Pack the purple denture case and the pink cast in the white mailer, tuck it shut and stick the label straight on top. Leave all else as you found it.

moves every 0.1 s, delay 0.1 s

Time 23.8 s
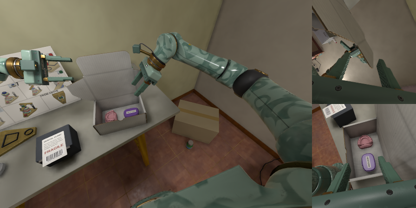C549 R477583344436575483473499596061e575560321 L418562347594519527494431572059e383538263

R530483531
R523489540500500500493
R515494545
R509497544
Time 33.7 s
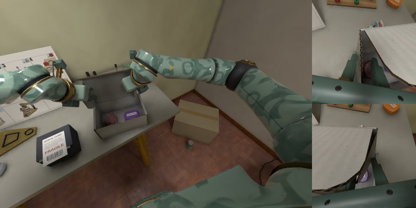C549 R472589348465581547580500560031e564555324 L431588335501581559600500498029e379525256

R497499500501495503540e507501499 L505499503503504499540
R497499503504488507540e519503497 L499499505507511497540
R502500508506485509540 L494499506509514496540
R503499509506485510530 L493499506511515496532
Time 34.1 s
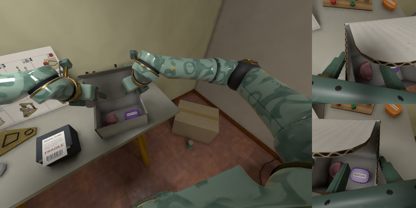C549 R472589349459578547576501565074e567555324 L434587337504578562600499494072e379527257

R503498509506485510500 L493499505511515496500e485514479
R503498509507485510500 L492499505511515496500e488511481
R502499508506485510500 L493499505511514496500
R502499507505485510500 L494499504511514497500
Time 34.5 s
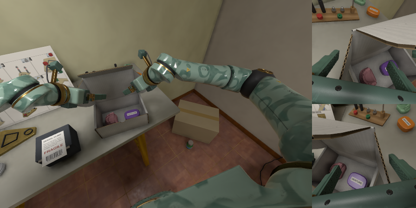C549 R473588353438566542559503581104e578561319 L431587339524567571596497471104e372532247

R501498506504486511500 L495498504511514497500
R501497505504486512500 L497498504511514496500
R500497503503486512500 L500498503511514496500e504478504
R500496503501486511500e506506495 L498497503511513497500
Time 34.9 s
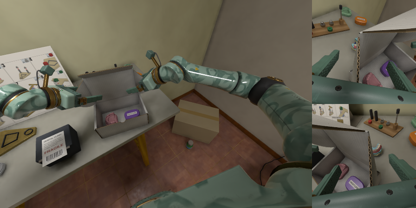C549 R473588356420552531539505592104e586565315 L428587341542553574587499451104e370535243

R500496502500487511500 L496495504512512497500
R499496500500487512500 L496495503512512497500
R497495499499486512500 L500497501511513497500
R496494498498486512500e493512497 L501497501511514497500e501513507
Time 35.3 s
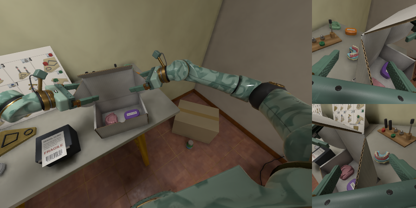C549 R473586357408537514518509598104e587568313 L427585343558538572576505436104e374522248

R497494498498486512500e483520496 L502497501512514497500
R498494498498486512500e478522496 L502497501512513497500e499523504
R499496497498488511500 L503496501512514497500
R499496498499494506500 L502496500512514496500e502524506
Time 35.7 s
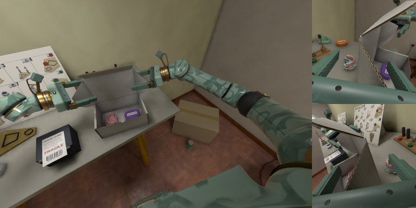C549 R472584357402521492495513599104e580577312 L428584344574523564562515423104e375529252

R499498499500498502500 L503497499510511497500e501525505
R500499499
L500498499502501499500
hold
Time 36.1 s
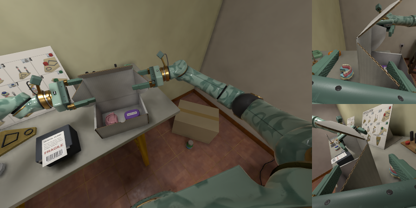C549 R472583356402515486488514598104e577578312 L428583344583513554550523417104e376538254

L500500500500500500500
hold
R494499495 L508499499
R479499483500499500500 L527499497500498500500
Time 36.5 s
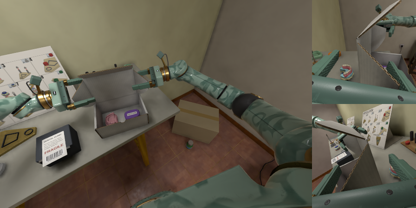C549 R472584356402515487489514598104e577578312 L428583344583512554550523417104e376538254

R467500475500498500500 L541499499
R463500479 L542499506
R468499487 L533500511
R483500494 L517500507500499500500
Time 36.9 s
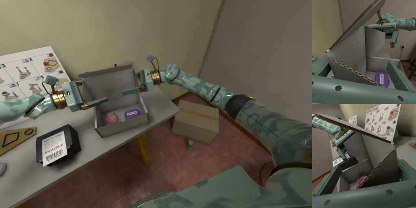C549 R460583349402515485487514598104e571580313 L443583345583512555552524418104e378538257

hold
hold
L501499500500500500480
hold
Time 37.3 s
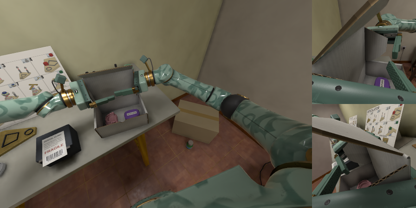C549 R455583347402515485487514598104e568580313 L447583346582512556552523418104e379539258

hold
hold
R501500497503499501500 L502501497503500502500
R503502491510499503500 L504502491510500504500
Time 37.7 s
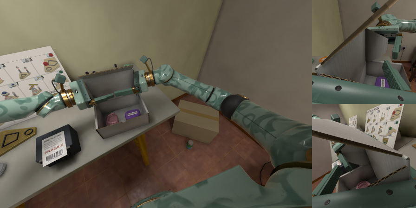C549 R456584347402515485487514598104e568580313 L447583346582512556552523418084e379539258

R504504486516500506500 L506504486516500506500
R505506484519500507500 L507505484518500507500
R505508484519500507500 L507506485518501506500
R504509484518500506500 L506508486518501506500
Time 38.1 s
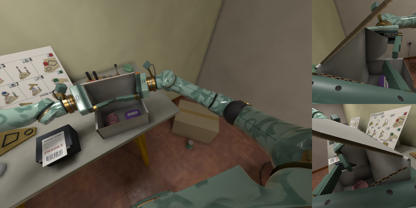C549 R457585343401510487487492599104e572585309 L449585342581507558550544425084e376545254

R508504480516498504504 L505510486519500507500
R517490470511493497500 L506510486519500506500
R523476465505490490500 L505509489515500505500
R523467470500490486500 L503505494508500503500
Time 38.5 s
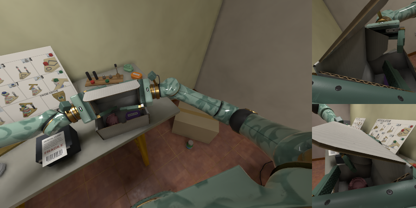C549 R462586333401509486484470594108e579588305 L451588336581499558544567440085e375554249

R518462482495492485500
R509460497491495485500 L500501499
R501469512489498486486
R493490525488499487500
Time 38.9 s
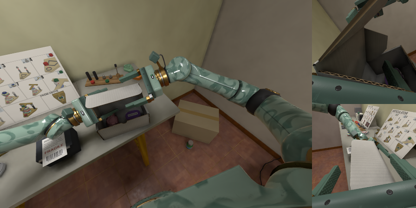C549 R469570326408528474468481593108e585571313 L452590334581497558542573445085e375556249

R491512526490500489489
R496530512494500494500
R501534499
R502520497
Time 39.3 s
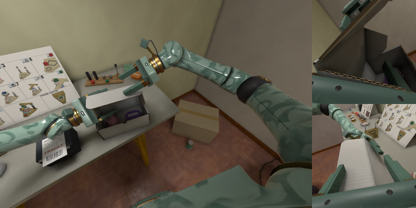C549 R466574334413537468466500594084e578566318 L452590334581497558541572445084e375556248

hold
hold
L500499500
R500500499 L500499500501500500500
L500499500501500500516
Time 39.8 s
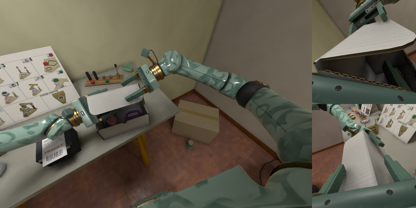C549 R467579333413537468466500594084e578569317 L452590334581497558542572445084e375556248

hold
hold
hold
R501503499500499500500 L493499495
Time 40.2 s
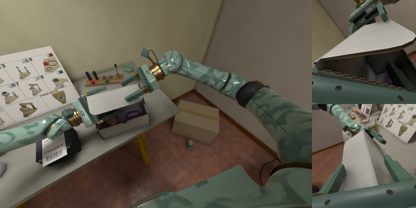C549 R467579333413537468466500594084e578569317 L451590334581497558542573446100e375557248

R502512498500496500500 L476499482
R502519498500494500500 L461498471
R500522498 L456499468
R500523499501499500500 L461499470498500497500
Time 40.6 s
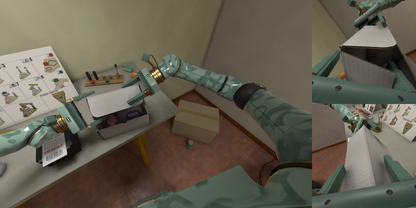C549 R467584333415537463460501592084e577571316 L439590326581497558542573446100e370554241

R500524501502500500500 L474493476494499491500
R500525502502500499500 L483488480491498487500
R500525503501500499500 L487486482490498485500
R499519505502501500500 L488489482490498484497
